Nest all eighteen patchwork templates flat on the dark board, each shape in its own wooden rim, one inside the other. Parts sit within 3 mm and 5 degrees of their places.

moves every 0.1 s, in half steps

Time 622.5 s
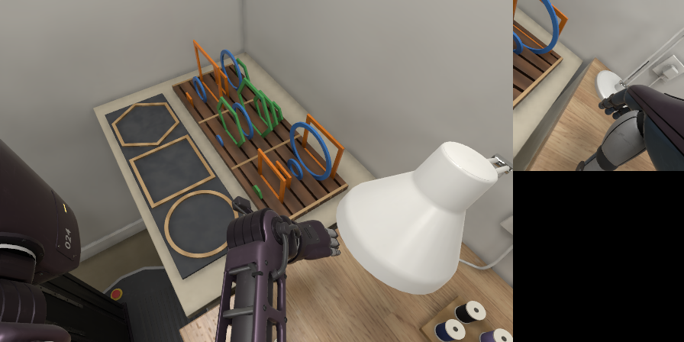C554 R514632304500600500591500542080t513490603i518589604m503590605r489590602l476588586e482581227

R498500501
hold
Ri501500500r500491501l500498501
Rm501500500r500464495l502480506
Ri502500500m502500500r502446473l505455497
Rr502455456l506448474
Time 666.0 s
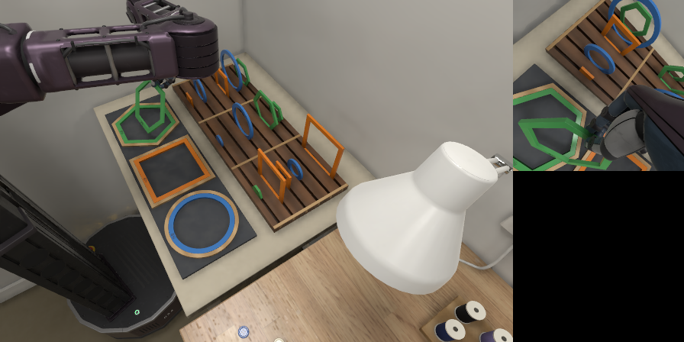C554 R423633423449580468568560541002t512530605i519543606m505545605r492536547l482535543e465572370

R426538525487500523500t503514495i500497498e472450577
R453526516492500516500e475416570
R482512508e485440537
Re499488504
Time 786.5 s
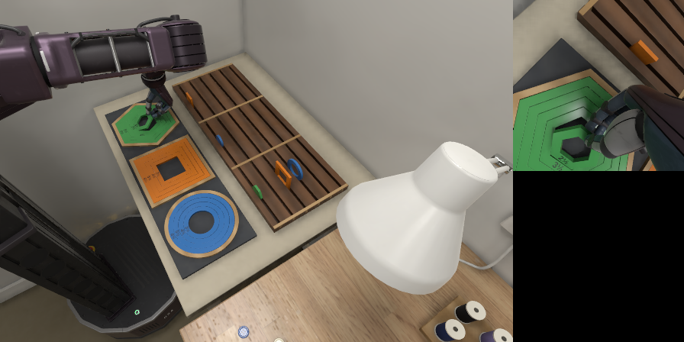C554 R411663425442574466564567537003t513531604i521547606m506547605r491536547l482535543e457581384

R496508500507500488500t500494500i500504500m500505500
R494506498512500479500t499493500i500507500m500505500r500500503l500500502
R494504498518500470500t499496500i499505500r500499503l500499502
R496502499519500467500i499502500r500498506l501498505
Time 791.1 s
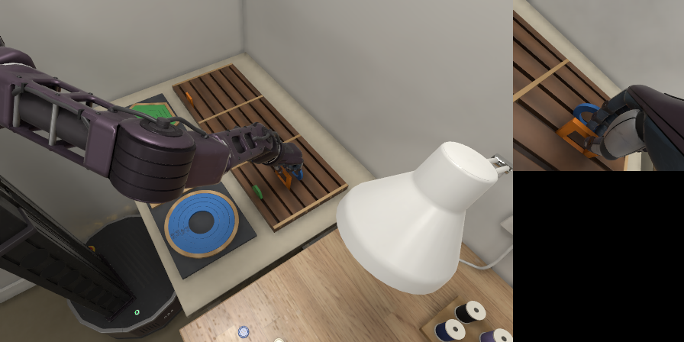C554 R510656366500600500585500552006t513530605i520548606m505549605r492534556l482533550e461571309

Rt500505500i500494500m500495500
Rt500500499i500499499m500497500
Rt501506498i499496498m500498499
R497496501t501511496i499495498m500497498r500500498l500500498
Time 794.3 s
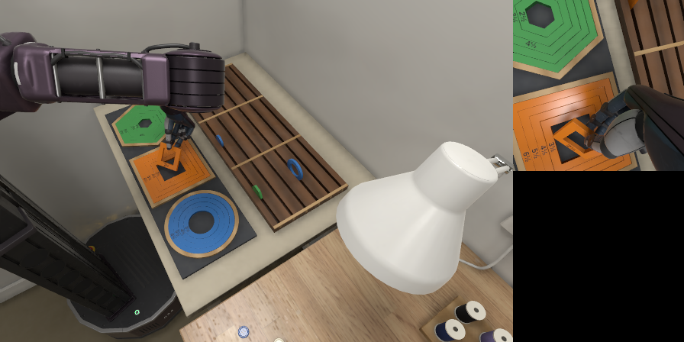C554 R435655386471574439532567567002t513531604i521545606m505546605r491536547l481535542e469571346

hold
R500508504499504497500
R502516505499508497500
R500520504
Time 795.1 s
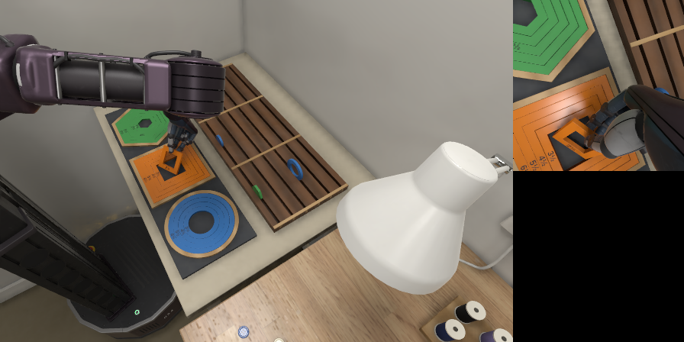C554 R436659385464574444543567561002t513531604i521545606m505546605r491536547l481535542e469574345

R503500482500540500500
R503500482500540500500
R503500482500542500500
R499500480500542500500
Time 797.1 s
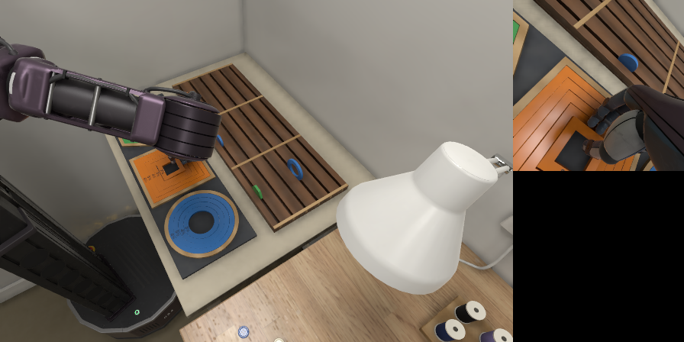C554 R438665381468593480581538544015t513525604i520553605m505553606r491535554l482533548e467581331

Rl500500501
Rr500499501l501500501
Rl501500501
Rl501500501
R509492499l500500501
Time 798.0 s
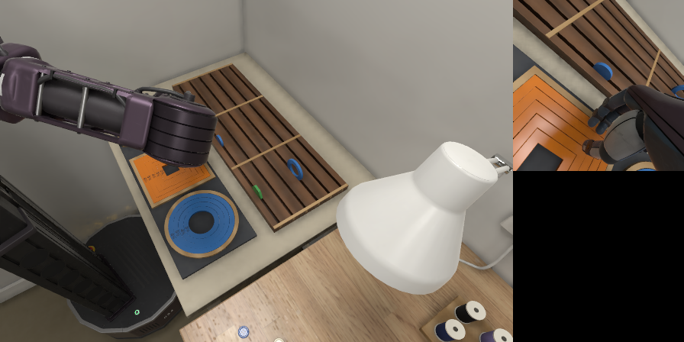C554 R451660380474595483583531546015t513525604i520553605m505553606r491534556l482533550e466576325

R612468488509498488500
R613472486508498486500
R615474487508498484500
R612476488510498487500
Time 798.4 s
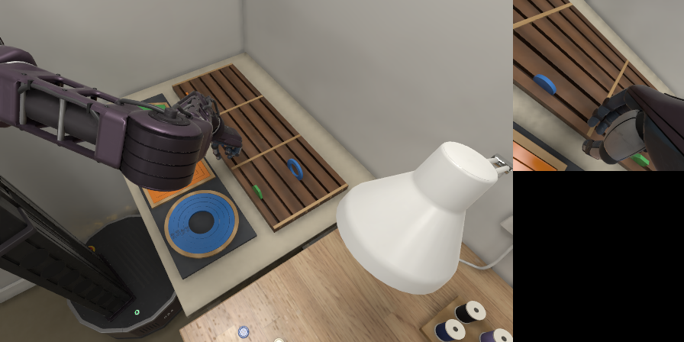C554 R471655377481597488584523549015t513525604i520553605m505553606r491534556l482533550e463571313

R613476486510498487500
R613478486510498487500
R614480484508500484500
R615480487508500484500
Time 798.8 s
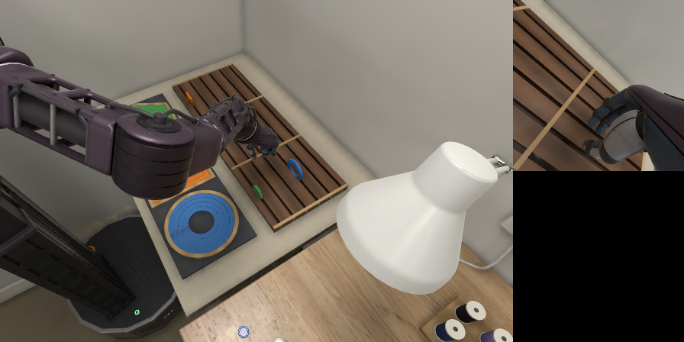C554 R497651374491599495585510551015t513525604i520553605m505553606r491534556l482533550e461570310

R613482486510498487500
R601488488509498488500
R581494491506500490500e509496521
R552498494504500491500e508498518
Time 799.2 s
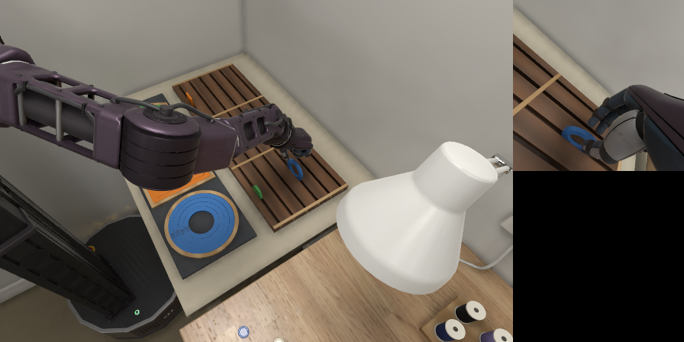C554 R517649372498600500585502552015t513525604i520553605m505553606r491534556l482533550e463569313

R522498498e505498510
hold
hold
hold
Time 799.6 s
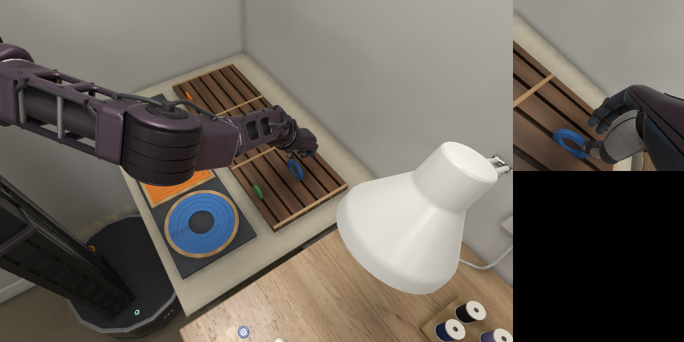C554 R518649371500600500585500552015t513525604i520553605m505553606r491534556l482533550e463569314

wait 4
R496500500
hold
hold
R497498501
R497502501
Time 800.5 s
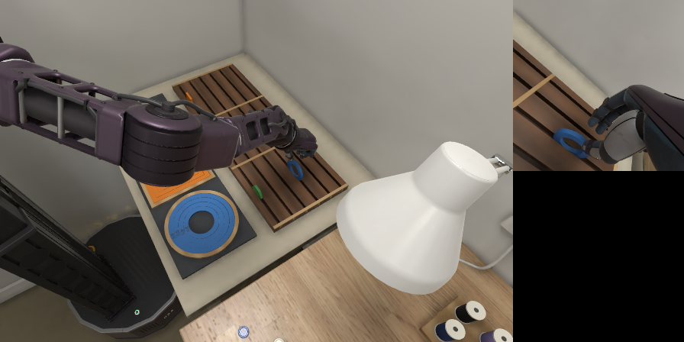C554 R518649371500600500585500552015t513525604i520553605m505553606r491534556l482533550e463569314

R499520502
R500540500t500505500i500495500m500494500
R500538500
R500524500500500500500t500505500i499495500m500494500
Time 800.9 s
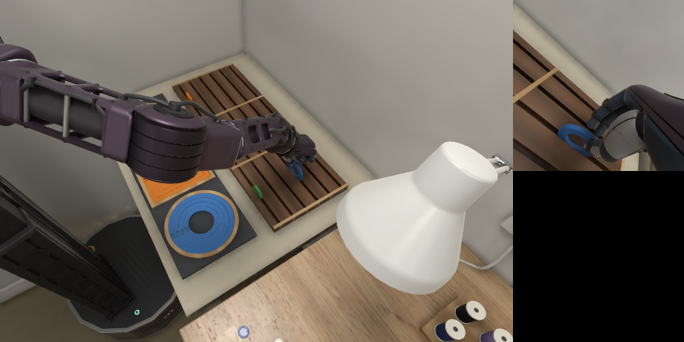C554 R518655371500600500585500552008t513528605i521550605m505549606r491534556l482533550e464571317

R499510502t500505500i499494500m500494499
Rt500505500i500495500m500496500
Rt500500499i500494500m500499499
Rt500505498i500498499m500497498
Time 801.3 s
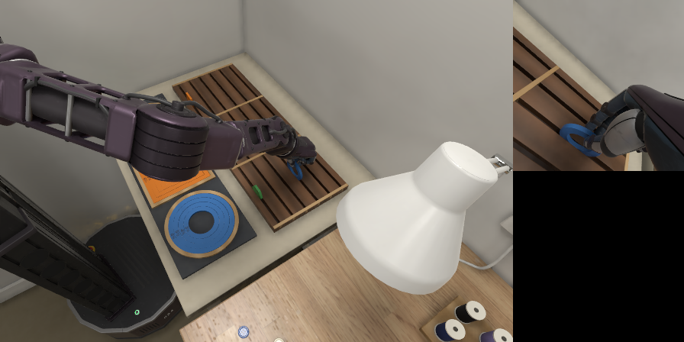C554 R519656371500600500585500552003t513530605i521546606m505546606r491534556l482533550e464572317

R497496501t501510496i499497498m500495497r500500498l500500499
R497488501t502515495i498495497m499494497l501500498
R496470500i499496497r500500497
R496458500l501501498
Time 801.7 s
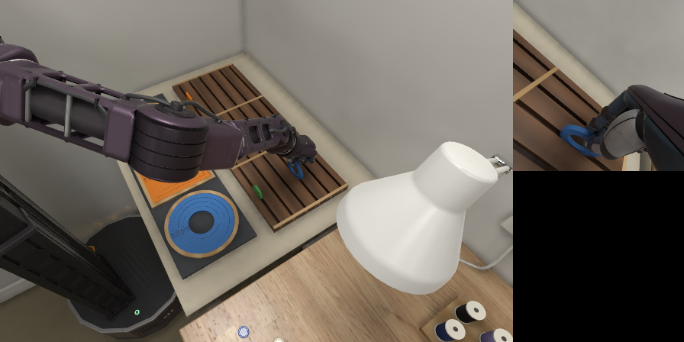C554 R519655371500600500585500552002t513530605i520544606m505545605r491534554l482533549e464571316

R496466500i499496497m500495498r500500498l501500498
Rr500500498
Ri498494498r500500498l500500498
R499498502
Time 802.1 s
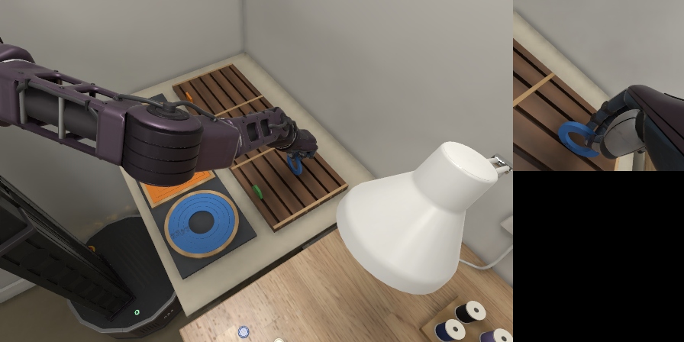C554 R518650371500600500585500552002t513531604i520546605m505546606r492534552l483533546e463570314

Rt501512496i498493497r500500498l500500498
hold
R494486498499500504500r500501498l500501498
R486462492494500510500
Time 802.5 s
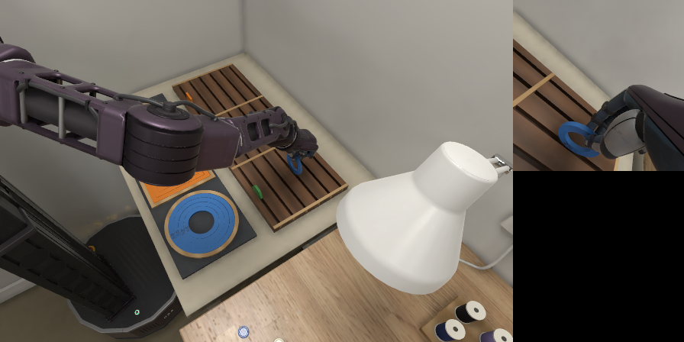C554 R518649371499600500585501552002t513531604i520546605m505546606r492534549l482533544e463569314

R462450481489500517500
R431454462484500524500
R408474449482500530500r500501499l500501499
R400492442481500531500
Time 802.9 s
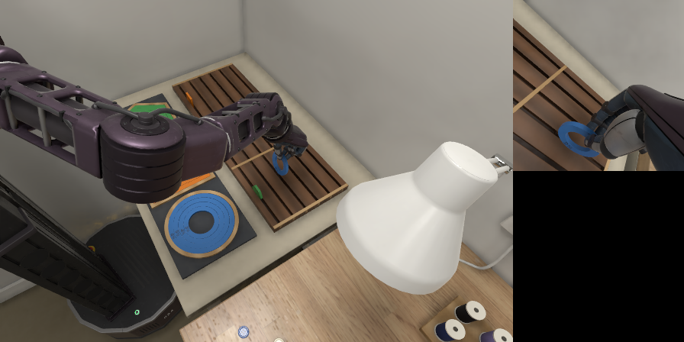C554 R507641364484598491584518551002t513531604i519546605m505546606r492535548l482535543e459566305

R398510441481500531500
R400520442479500531500
R400528444479500531500i499494498r500501499
R400532444481500531500
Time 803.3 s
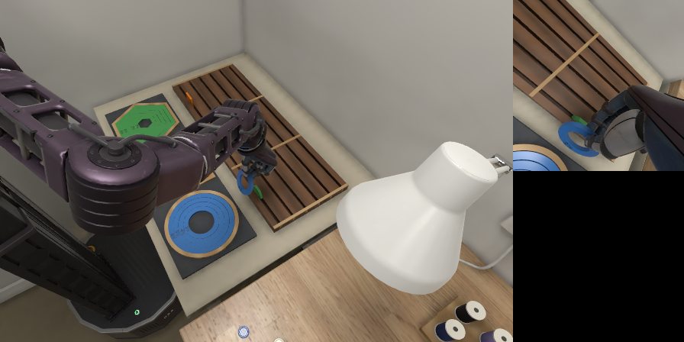C554 R489643354467592480579538548002t513531604i519546605m505546606r492535548l482535542e453567297

R401536444481500531500
R402540443481500531500
R413542449483500528500
R434538461485500522500
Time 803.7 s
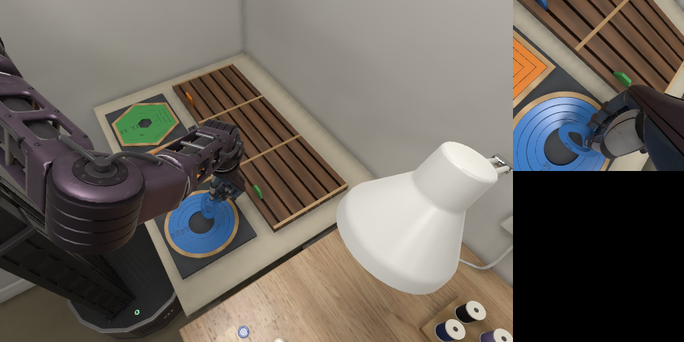C554 R467651341448579469567561542002t513532604i520547606m505546606r492536547l482535542e450567293

R457526477490500513500
R479512492495500507500
R494502500
hold
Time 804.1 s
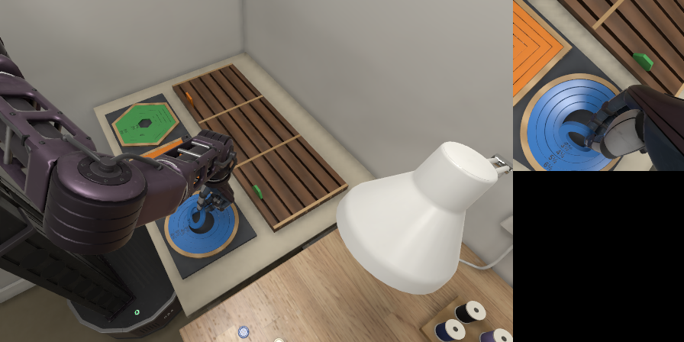C554 R462654338443574465563567539002t513532604i520547606m505546606r492536547l482535542e450568293

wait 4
R501500503t500511496i499493497
hold
hold
hold
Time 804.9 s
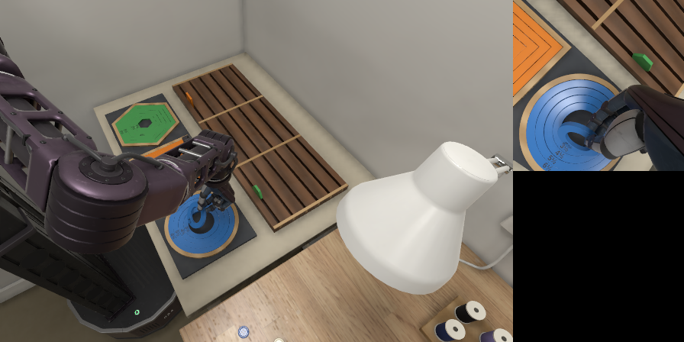C554 R462655338443574465563567539002t512531604i520546605m505546606r492536547l482535542e450568293

R501508503500496500500
R504518501500494500500
R504522501
R501522503500498500500
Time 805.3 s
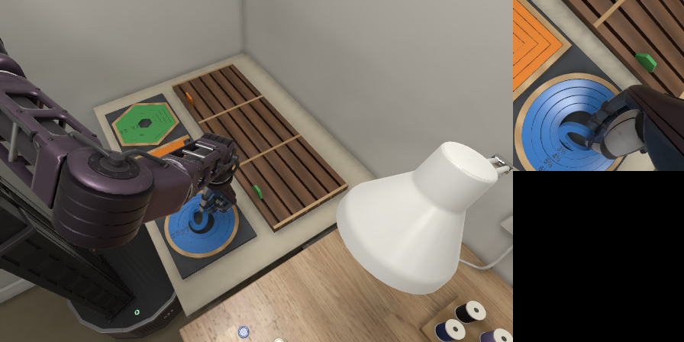C554 R463657338444574464562567541002t512531604i520546605m505546606r492536547l482535542e452568295

R500522504
R504524506t501509497i499496498m500495497
R504522506t500503499i500499499m500498499
R503520503t500499500i500501500m500501500
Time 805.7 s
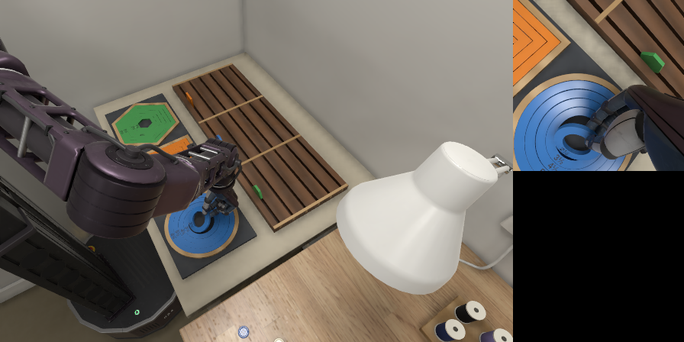C554 R463661339444574464562567541002t512532604i520546605m506546606r492536547l482535542e454569298

R499514502502500494500t500496500i500503500m500503500
R498508499507500488500t500495500i500505500m500505499
R498504499512500479500t500494500i500506500m500507499r500499504l500499503
R498504499520500471500t500497500m500505499r500499503
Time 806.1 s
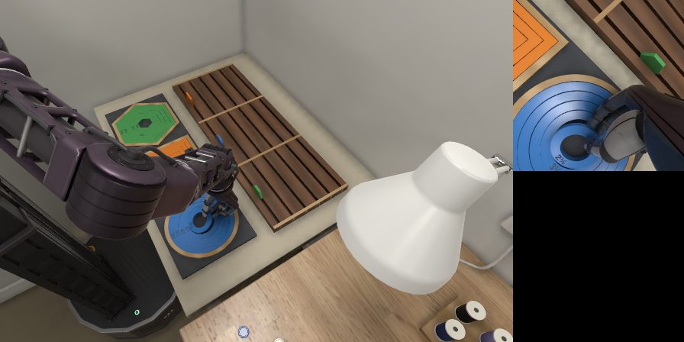C554 R464664339448578466565563543010t512527604i521550605m506550606r492536547l482535542e453569297

R501502503522500466500i499502500m500502500r500498506l501498505
R500500504521500467500r500500503l500499502
R499498504515500478500r500500503l501498503
R494500500509500488500r500500502
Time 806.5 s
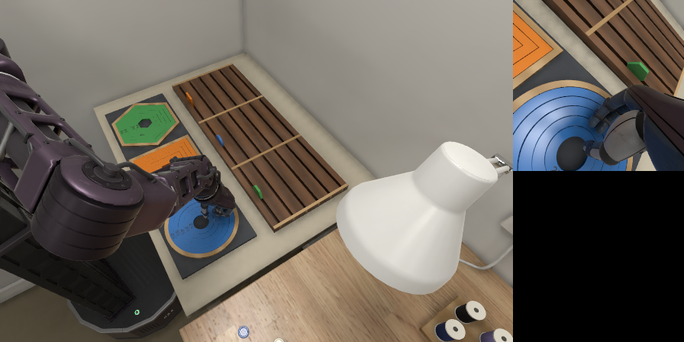C554 R465665339466591477576541550016t512525604i520553605m506554605r492534552l482533547e448568291

R491500496l501499502
R489502496r500500502
R493500497
Rr500500501l500501501
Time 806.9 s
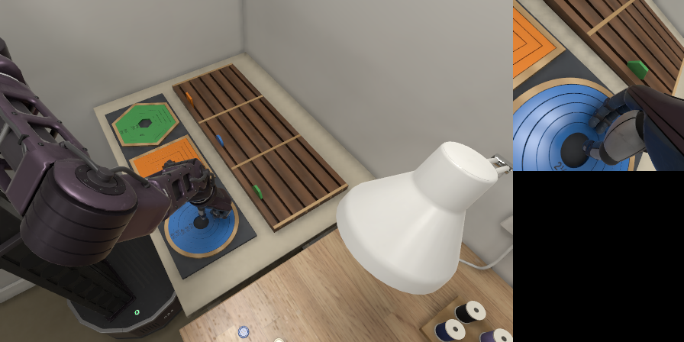C554 R463665339469593480578537551016t512525604i520553605m506553605r492534554l483532549e447568290

hold
hold
R515484512505500493500
R534466524510500487500
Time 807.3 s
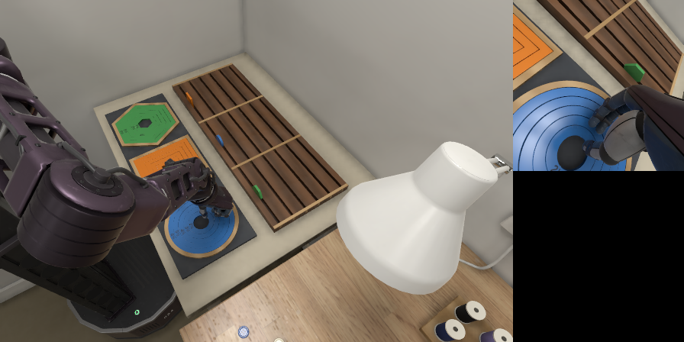C554 R465663340471594482579534551015t512525604i520553605m506553605r492534555l482533550e447567289

R558456538512502479500
R580456548516504474500
R593464558519504469500
R593472558519502469500
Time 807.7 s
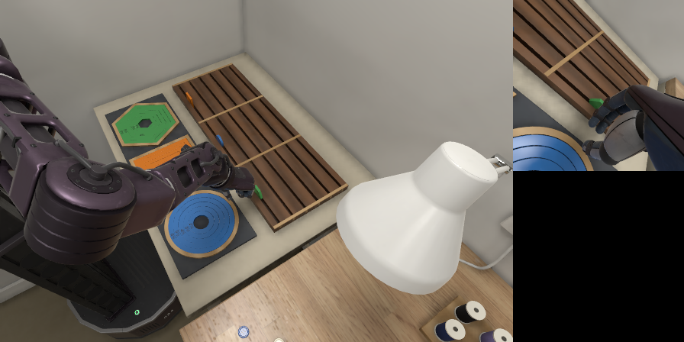C554 R482656349488599493584514552015t512525604i520553605m506553605r492534555l482533550e447567290

R578484552516502474500
R558494538512502481500
R531500521506500490500
R510500508
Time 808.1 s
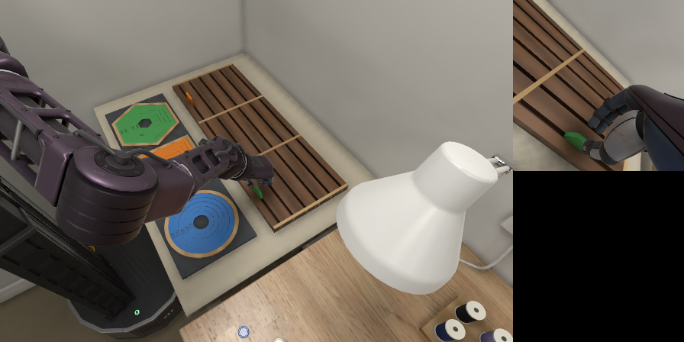C554 R492655356499600499585501552015t512525604i520553605m506553605r492534555l482533550e452569295

R499498502501500498500
hold
hold
R500526500
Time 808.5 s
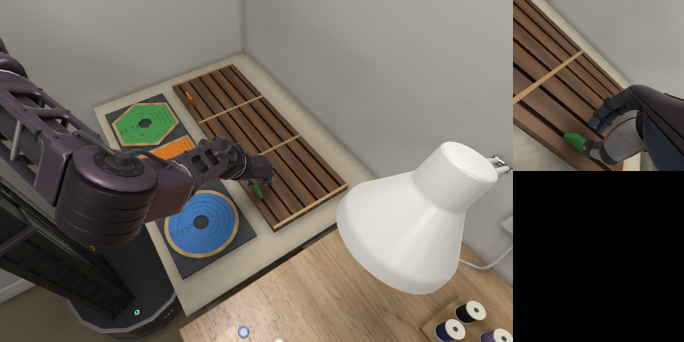C554 R493655356500600500585500552015t512525604i520553605m506553605r492534555l482533550e452569295

R503546499501500498500t500504500i500496500m500495500
R503544499
R500526500t500504500i500496500m500495500
R497510501t500504500i500496500m500494500
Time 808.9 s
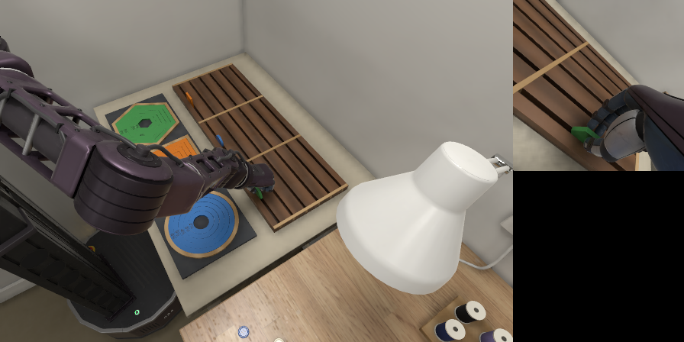C554 R493663356500600500585500552007t512529604i520549605m506548605r492534555l482533550e455571299

Rt500504500i500496500m500495500
Rt500504500i500496500m500494500
Rt500499500i500495500m499500499
R497496501t501503499i500499499m499497498
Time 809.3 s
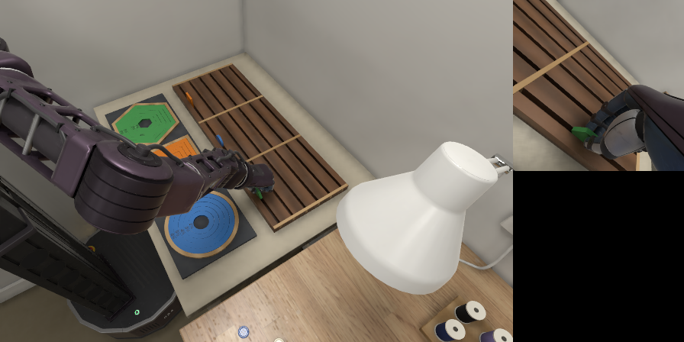C554 R493662356500600500585500552004t512529605i520546606m506546606r492534555l482533550e455571299

R497488501t501508497i499498498m499495497r500500499
R498472499t501513496i499496498m500493497r500500497l500500498
R497458501t501514495i499495498m500493497
R497468501t501513496
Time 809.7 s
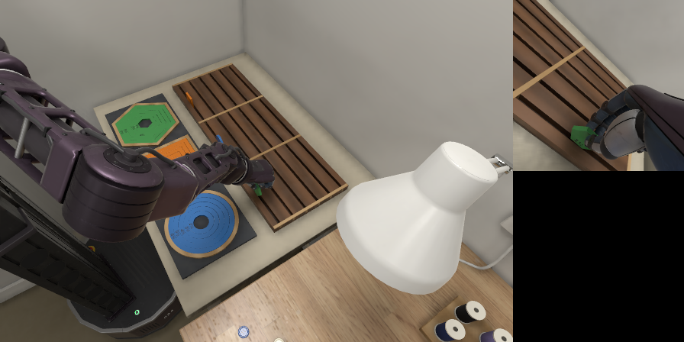C554 R493657356501600500585499552002t513531604i520546605m506546606r492534553l482533548e453569297

Rt501512496r500500498l501500498
R499498502r500500498
Rr500500498l501500498
hold
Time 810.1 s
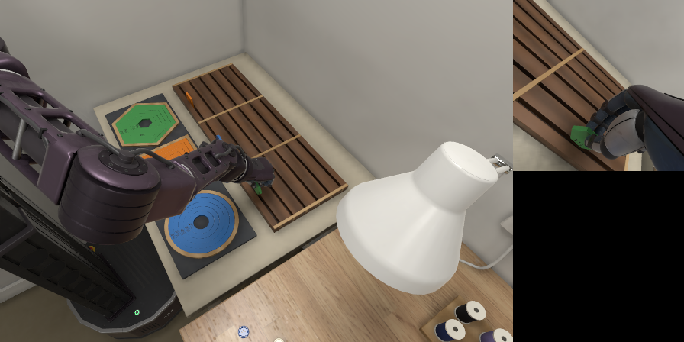C554 R493656356500600500585500552002t513531604i520546605m506546606r492534551l483533546e452569296

R490492509499500502500r500500498l500500498
R472484521495500507500
R449480542493500512500
R427482562490500515500r499501498l500501499
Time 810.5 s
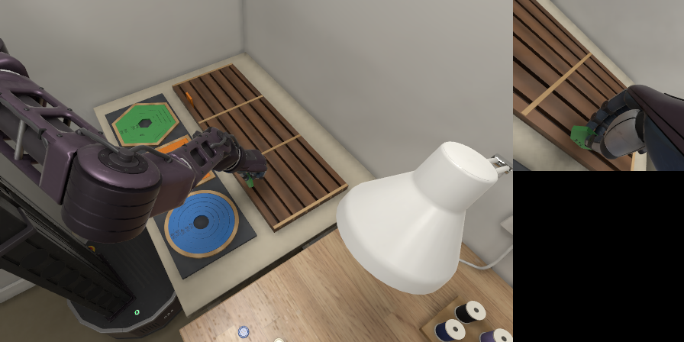C554 R488654359496600498585504552002t513531604i520546605m506546606r492534549l483533545e453569296

R413488575488500519500
R407492580488500521500
R404496581488500521500e544506573
R405498579488500521500r500501499l500501499
